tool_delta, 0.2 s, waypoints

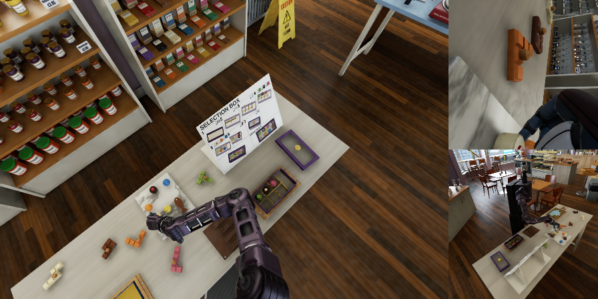R -358 977 142, -20 79 58, -96 -3 -28, 17, tips 13 19 104, 13 60 105, 6 37 60, -8 34 54, -18 33 49. Base. Camera 1008, -6 90 43, 100 6 0

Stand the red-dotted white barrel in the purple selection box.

R497500496500500500485t500512498i502489498m500500497r500500498l501500498
